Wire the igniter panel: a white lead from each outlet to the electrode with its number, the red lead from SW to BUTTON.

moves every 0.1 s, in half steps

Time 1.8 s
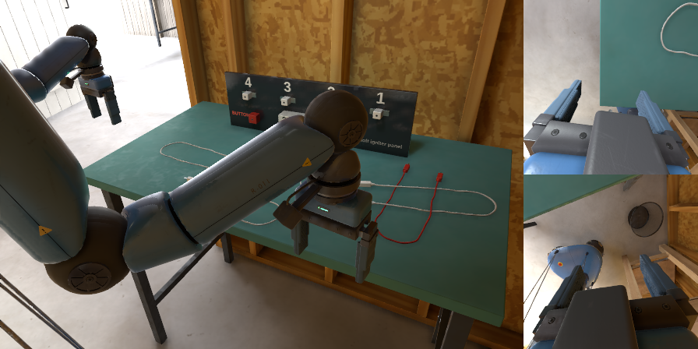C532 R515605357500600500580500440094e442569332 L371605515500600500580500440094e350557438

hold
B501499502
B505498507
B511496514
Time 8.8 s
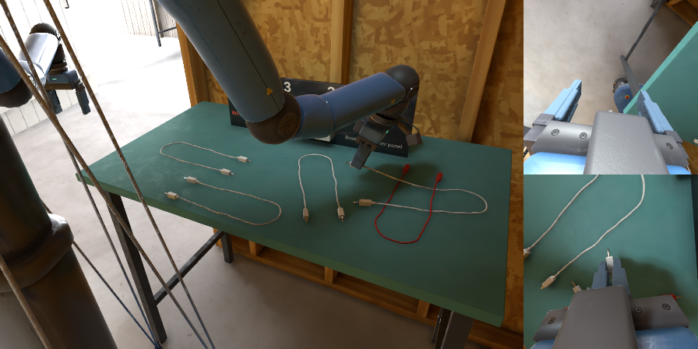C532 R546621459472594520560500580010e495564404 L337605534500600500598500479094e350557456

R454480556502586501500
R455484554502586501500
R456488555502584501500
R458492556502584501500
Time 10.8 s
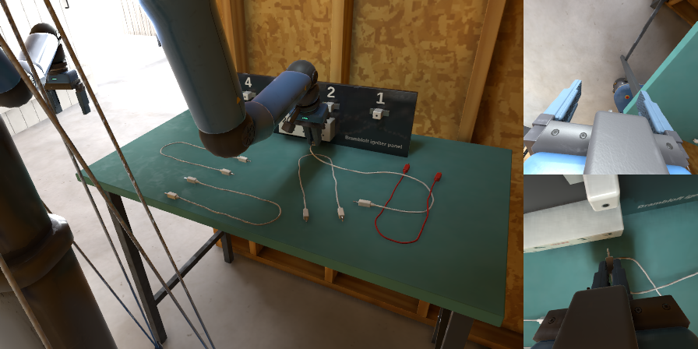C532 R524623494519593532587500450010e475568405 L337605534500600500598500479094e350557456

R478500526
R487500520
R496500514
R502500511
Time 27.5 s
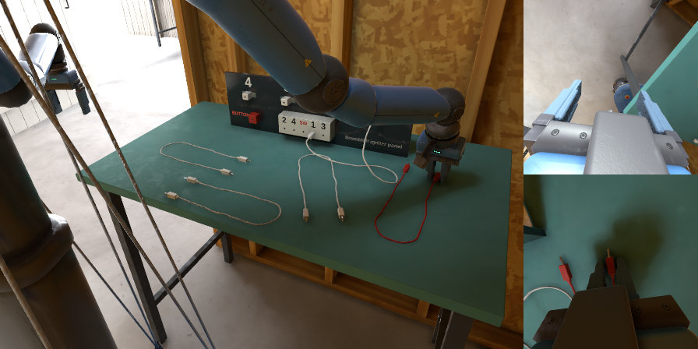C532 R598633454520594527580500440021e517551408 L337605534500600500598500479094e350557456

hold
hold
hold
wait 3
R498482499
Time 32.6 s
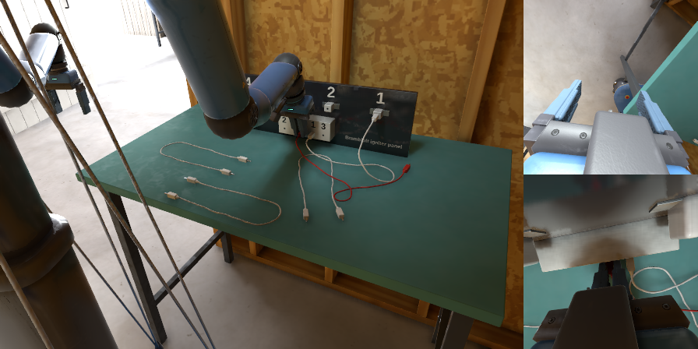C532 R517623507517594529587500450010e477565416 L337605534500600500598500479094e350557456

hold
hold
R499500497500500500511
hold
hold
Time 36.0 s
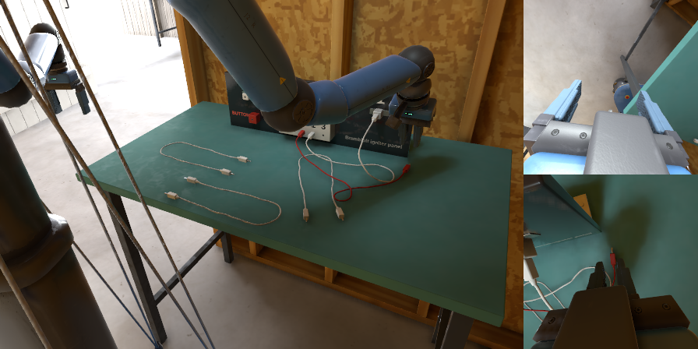C532 R582614466518594528583500445021e503559408 L337605534500600500598500479094e350557456

R499524497500508500500
R499534497500510500500
R499544497
R498548499500504500500
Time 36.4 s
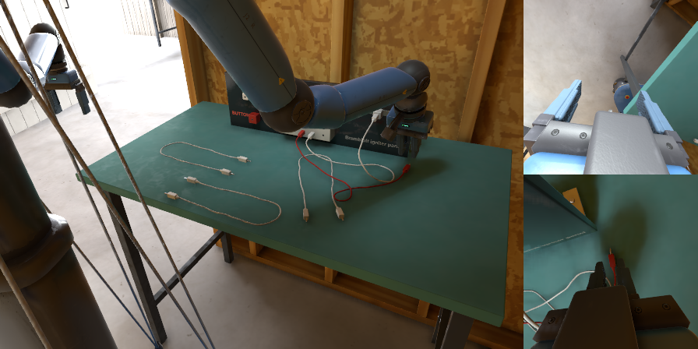C532 R582621465520594527580500441021e502560408 L337605534500600500598500479094e350557456

R500548500
R500546500
R500538500
R500526500
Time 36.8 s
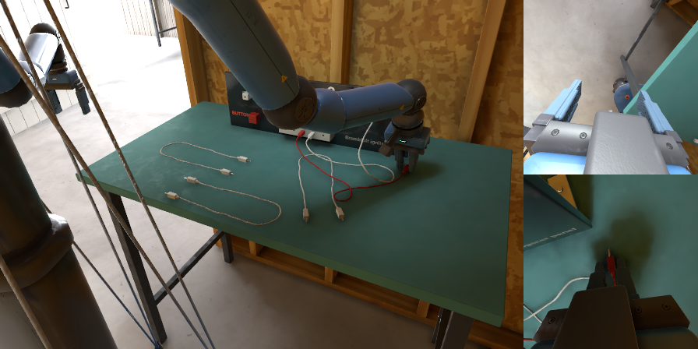C532 R582632466520594527580500440021e504559409 L337605534500600500598500479094e350557456

R500512500
hold
hold
R501498498500500500478
hold
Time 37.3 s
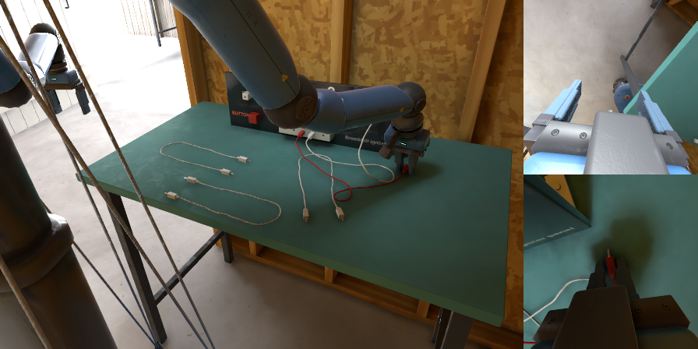C532 R582633465520594527580500440021e504559409 L337605534500600500598500479094e350557456

R500500500
hold
hold
hold
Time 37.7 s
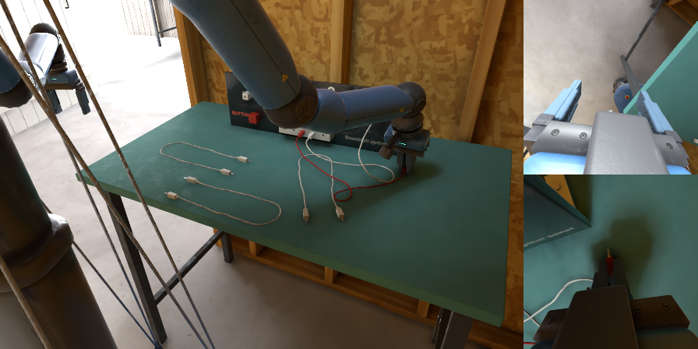C532 R582633465520594527580500440010e504558409 L337605534500600500598500479094e350557456

hold
hold
R498480499
R497456501
R489430505
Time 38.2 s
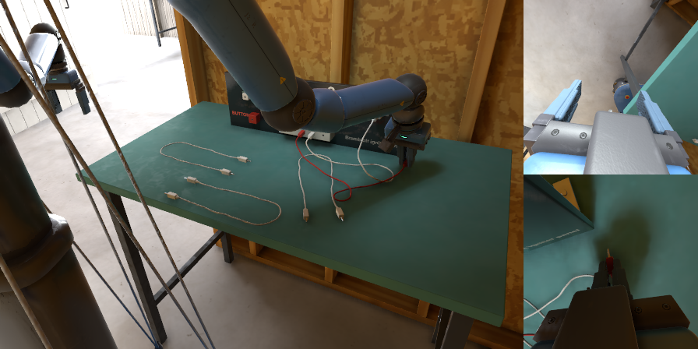C532 R582628466520594527580500440010e503559409 L337605534500600500598500479094e350557456

R478408512
R460398521500498500500
R444398530
R427412538500498500500
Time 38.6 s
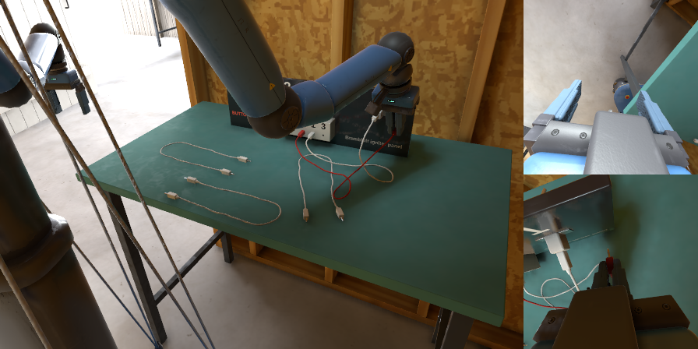C532 R572604471521594527580500440010e497562408 L337605534500600500598500479094e350557456

R415424545500496500500
R404440551
R399452555499496502500
R396464556
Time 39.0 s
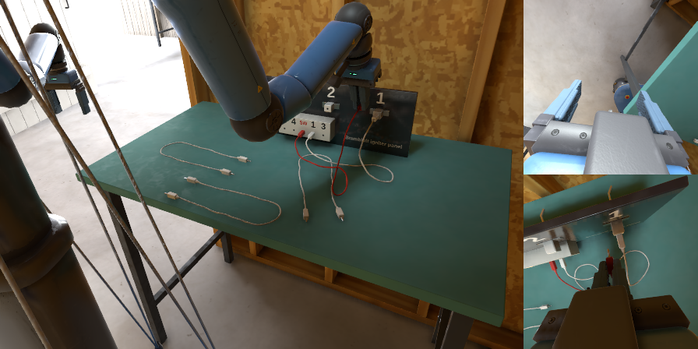C532 R551592482520594528582499443010e489564410 L337605534500600500598500479094e350557456

R393472556501496503500
R390480557502496501500
R390484557500496500500
R391490560
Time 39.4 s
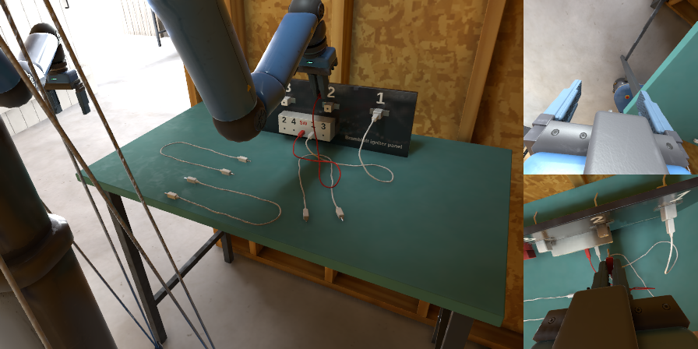C532 R526588494520594528583499444010e481565413 L337605534500600500598500479094e350557456

R391496560501496503500
R391502560502496501500
R393508561500496500500
R395514560500496500500
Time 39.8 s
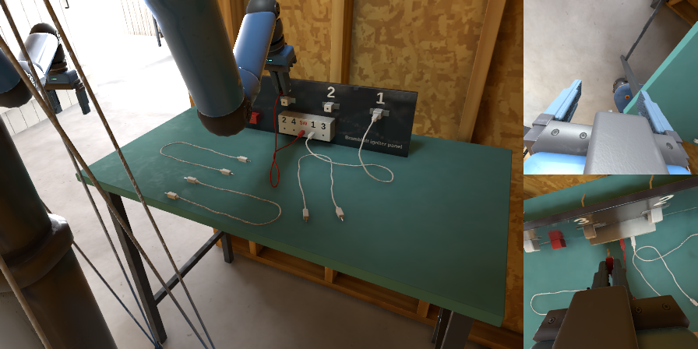C532 R502589507519594528585499447010e474565418 L337605534500600500598500479094e350557456

R397524561502496501500
R401538562502496501500
R411554561501496503500
R426572557
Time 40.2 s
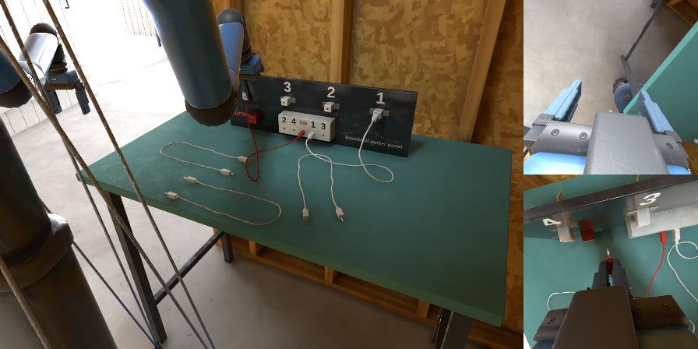C532 R481599521517594529586500449010e467562425 L337605534500600500598500479094e350557456

R442588551502498501500
R465592542
R486584529500498500500
R499564516
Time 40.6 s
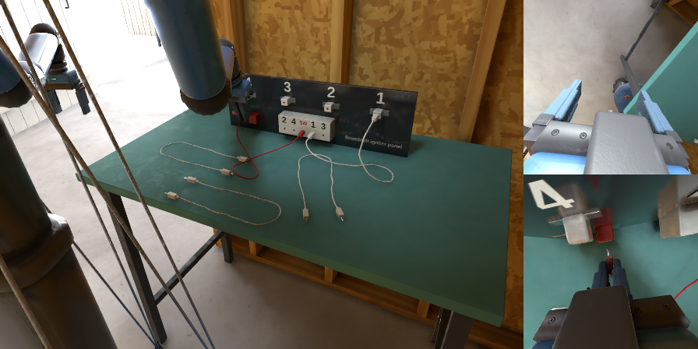C532 R474616528517594529586499449010e464559431 L337605534500600500598500479094e350557456

R503544509
R503522502
hold
hold
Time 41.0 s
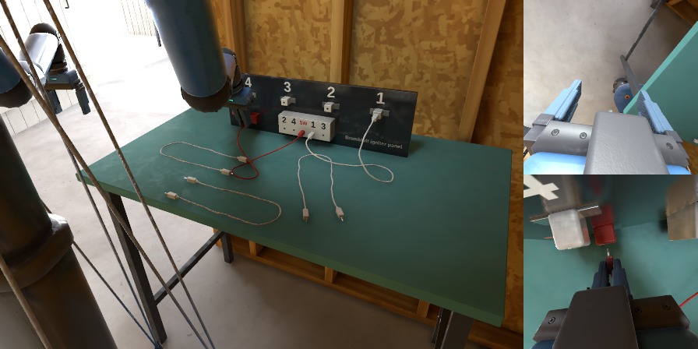C532 R475622529517594529586500450010e464558433 L337605534500600500598500479094e350557456

hold
R505500503
R506500509503500499500
R506498509
R506498509
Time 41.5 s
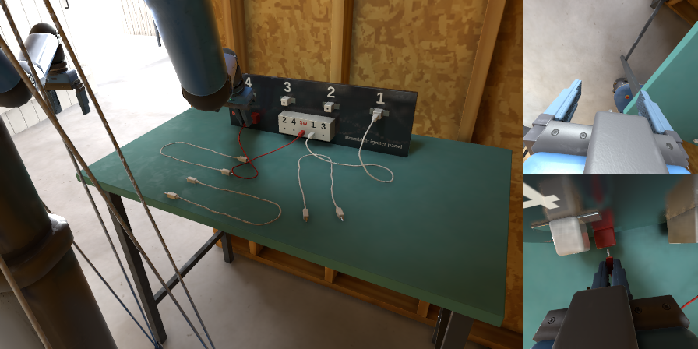C532 R475622531517594530586500450010e465557434 L337605534500600500598500479094e350557456

R508498513
R508500513
R506500509
hold
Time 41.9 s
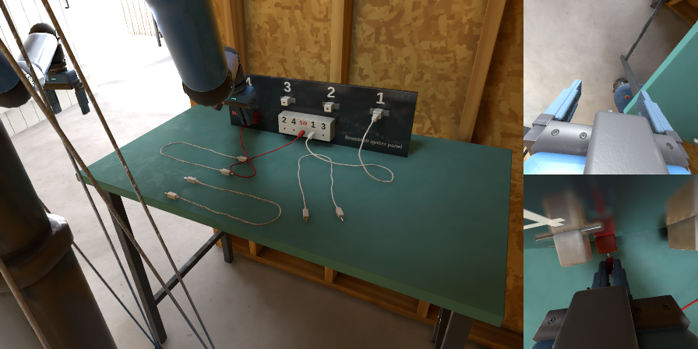C532 R476622532517594530587500450010e465556436 L336605534500600500598500479094e350557456

R504500505
hold
R504500505
R507500512
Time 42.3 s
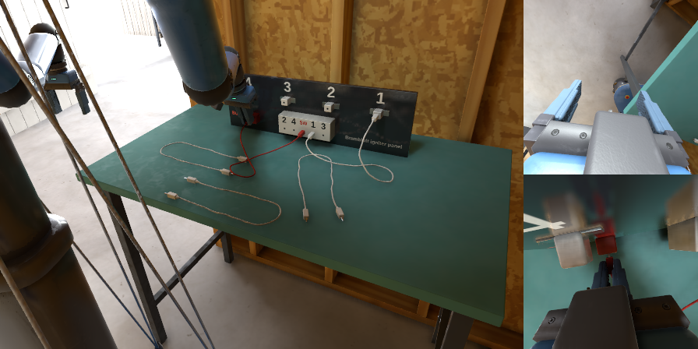C532 R477622533517594530586500450010e465556436 L336605534500600500598500479094e350557456

R512500518502500497500
R515500524504500498500
R519500529
R517500525
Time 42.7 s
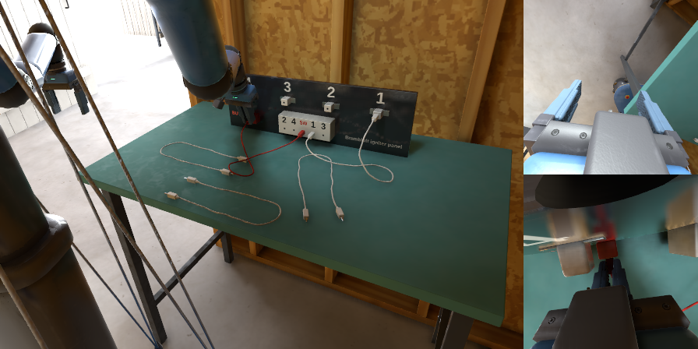C532 R477622534517594529587500450010e466553439 L336604533500600500598500479094e350557456

hold
R509500516
R504500505503500499500
R502500501
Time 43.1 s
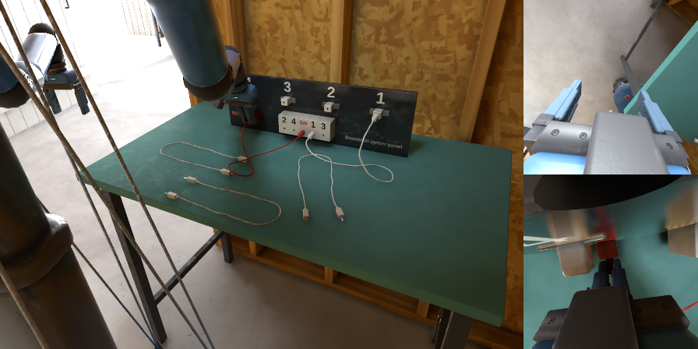C532 R477622534517594529587500450010e466554438 L336605534500600500598500479094e350557456

R499500497500500500500
R499500497
hold
hold
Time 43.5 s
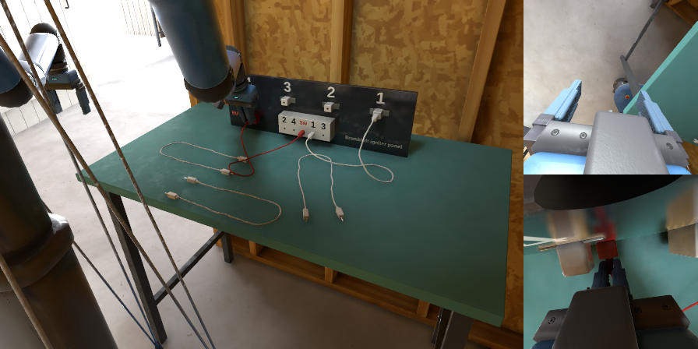C532 R477622534517594529587500450010e466555438 L337605534500600500598500479094e350557456

hold
R499500497500500500511
hold
hold
hold
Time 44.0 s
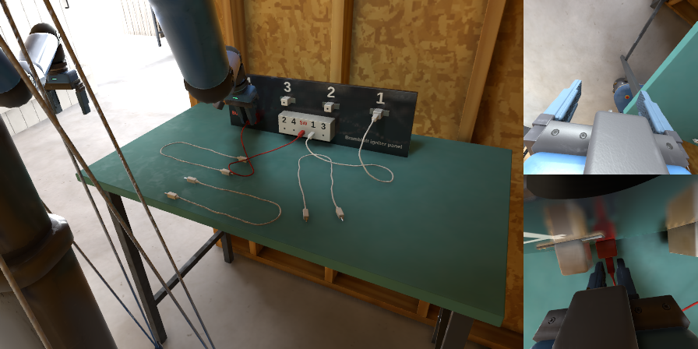C532 R477622534517594529587500450021e466555437 L337605534500600500598500479094e350557456

hold
hold
hold
R497486493500502500500
R493472481500508500500
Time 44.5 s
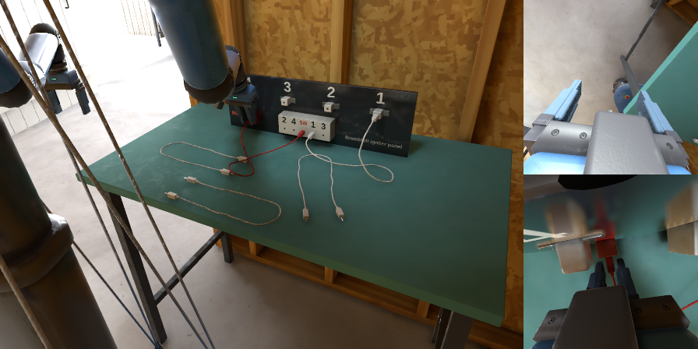C532 R477621533517594529586500450021e465555437 L337605534500600500598500479094e350557456

R487464458500526500500
R480462436500546500500
R476474417500562500500
R474488409498572499500
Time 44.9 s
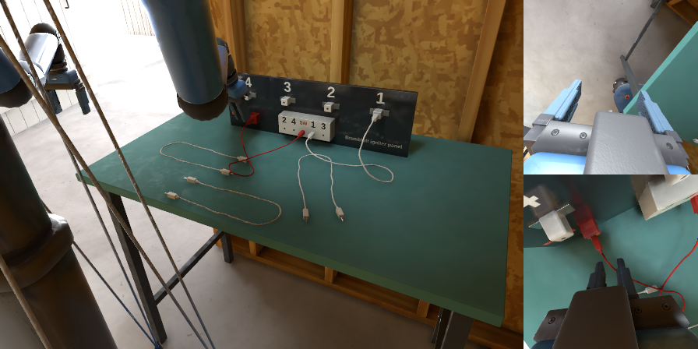C532 R474614523523594525571501430021e462561427 L337605534500600500598500479094e350557456

R475500407498578499500
R476506410500578500500
R476512410500578500500
R476514410498578499500
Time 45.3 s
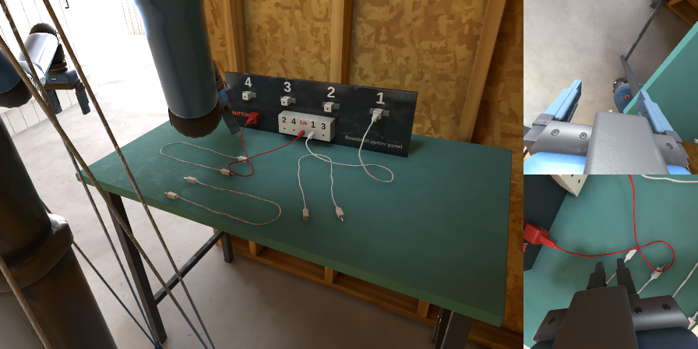C532 R468615500534594505514501401021e460565418 L337605534500600500598500479094e350557456

R474518409498578499500
R474522413500574500500
R476526424499566502500
R482528437497554501500
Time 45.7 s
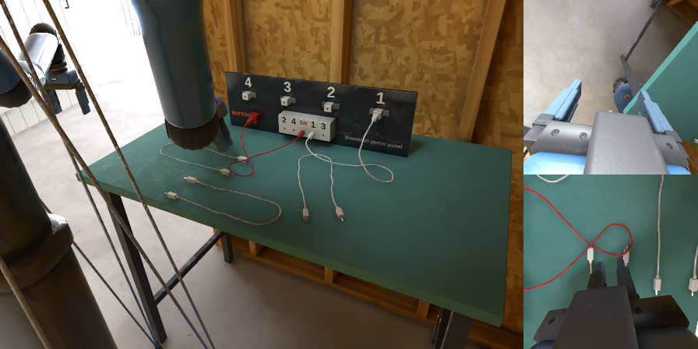C532 R463619481531594487460500408021e459567411 L337605534500600500598500479094e350557456

R488526461498534499500
R493524481500518500500
R497514493
hold
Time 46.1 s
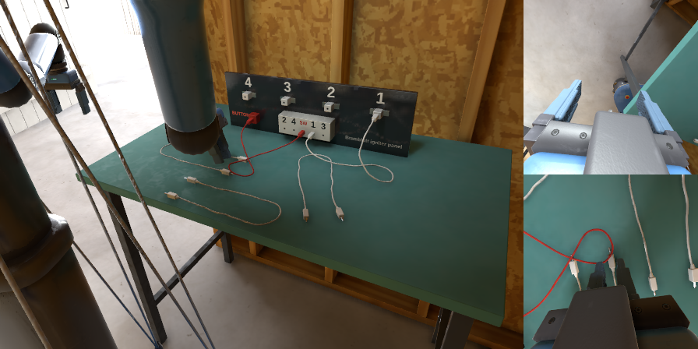C532 R461624476529594481445500417021e460568408 L337605534500600500598500479094e350557456

hold
R496492502500500500495
R494486506
R490492508
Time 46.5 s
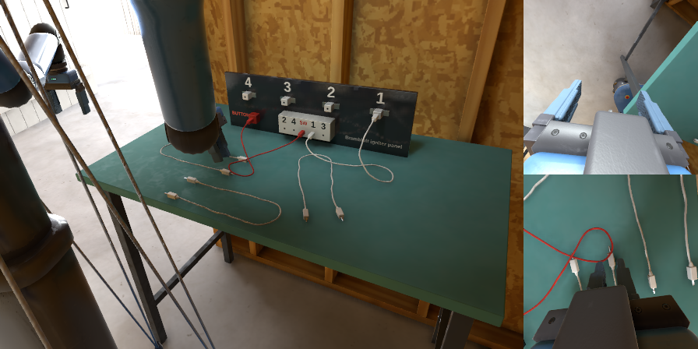C532 R460623476529594481445500417021e459568409 L337605534500600500598500479094e350557456

R487504508
R490520508
R495534504
R499538502
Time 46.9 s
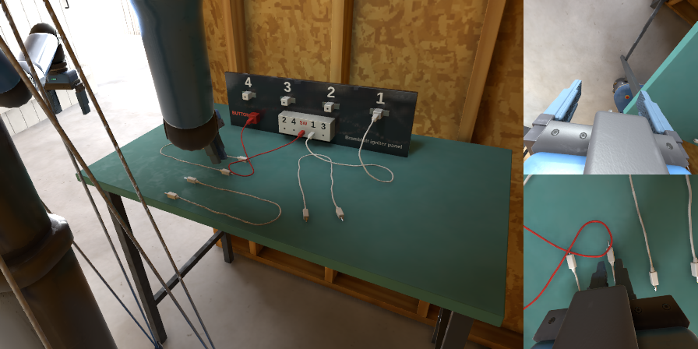C532 R458627478529594481445500417016e459567411 L337605534500600500598500479094e350557456

R500534500
R506524494
R511512491
R514504490
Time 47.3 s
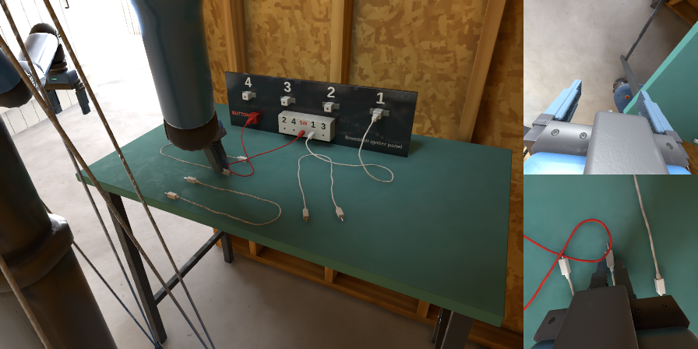C532 R459632477529594481445500417016e459568411 L337605534500600500598500479094e350557456

R514500490
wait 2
R500500500
hold
R500500500500500500483
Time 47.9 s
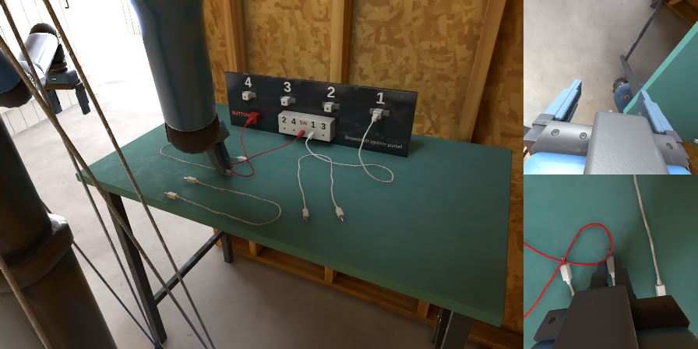C532 R461633476529594481445500417016e460568409 L337605534500600500598500479094e350557456

hold
hold
hold
hold
hold
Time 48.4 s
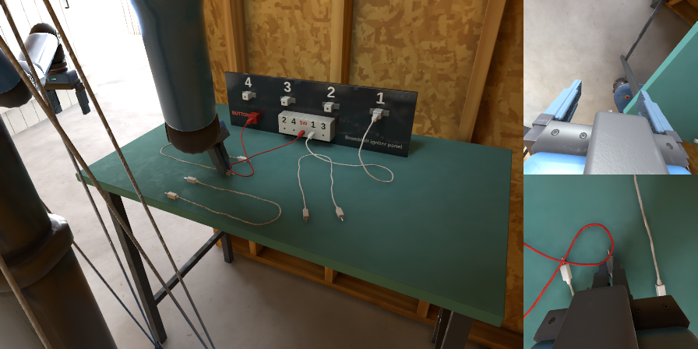C532 R461633476529594481445500417010e460568409 L337605534500600500598500479094e350557456

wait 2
R492494497
R482490498
R472486496
R469480496
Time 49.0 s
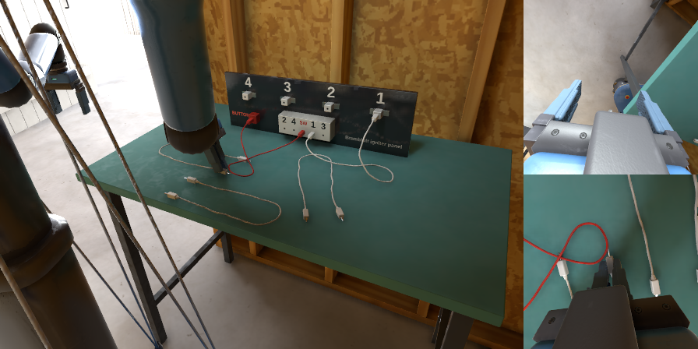C532 R458631475529594481445500417010e459568409 L337605534500600500598500479094e350557456

R482472498500498500500
R504466505500490500500
R532458514499470502500
R556454525499450502500
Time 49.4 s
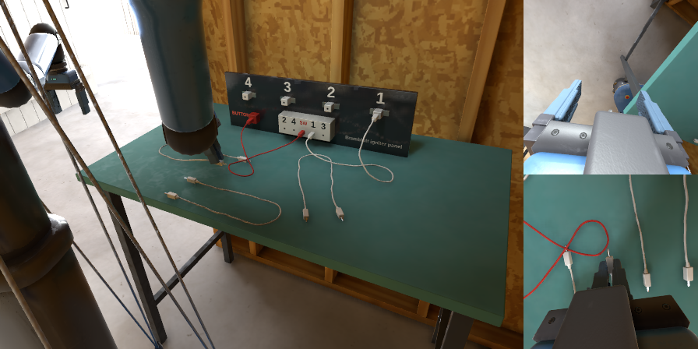C532 R458623477530594484454500411010e459568408 L336605534500600500598500479094e350557456

R573462534500436500500
R583474538501426498500
R583482541501422498500
R582490540501420498500
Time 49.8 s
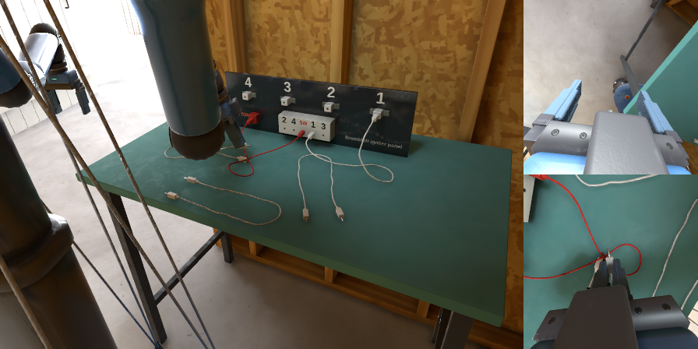C532 R475617485533594502506500400010e463569405 L337605534500600500598500479094e350557456

R581494541501420498500
R581498544501420498500
R583504548500420500500
R583510552500424500500
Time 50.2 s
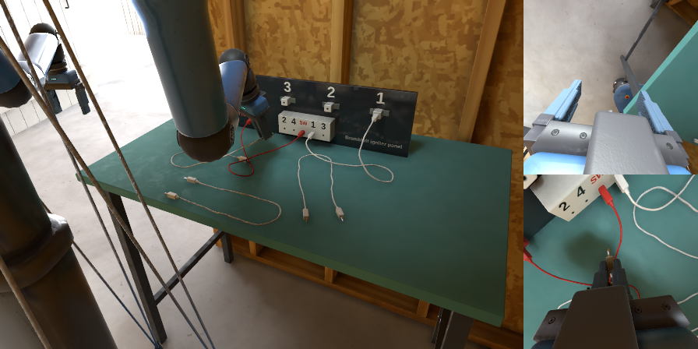C532 R493616495526594521562500422010e467569404 L337605534500600500598500479094e350557456

R571518552501438498500
R558524546501454498500
R539524535500472500500
R521520523500488500500
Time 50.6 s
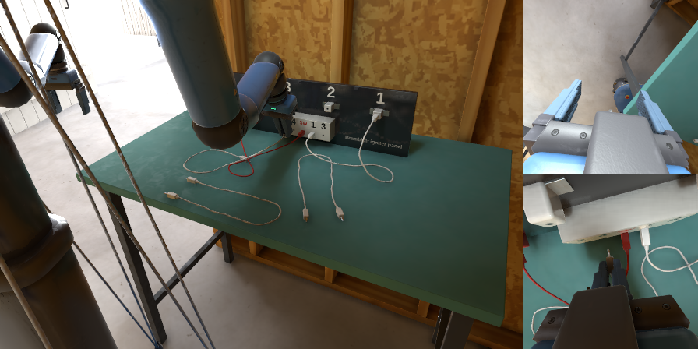C532 R506621505517594529586500449010e472567412 L337605534500600500598500479094e350557456

R507510512
hold
hold
hold
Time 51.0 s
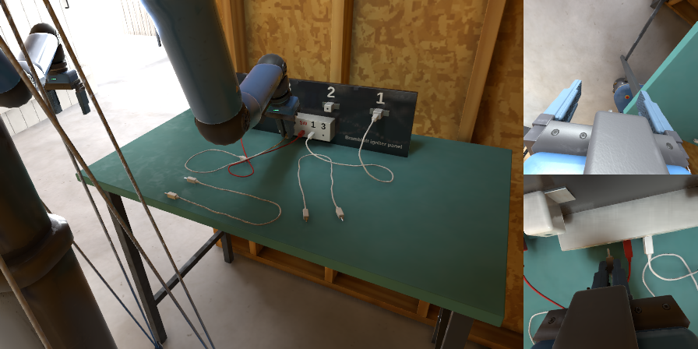C532 R507623507517594529586500450010e473566413 L337605534500600500598500479094e350557456

hold
hold
R503500502
R506500506503500499500
R506500509
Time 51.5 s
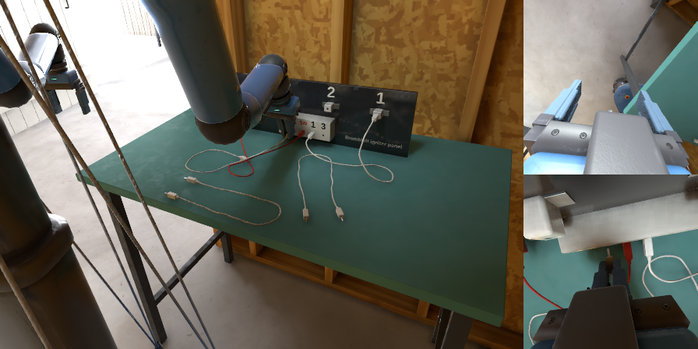C532 R508623507517594530586500450010e473566413 L337605534500600500598500479094e350557456

R505500511
R507498512
R508498513
R508500513
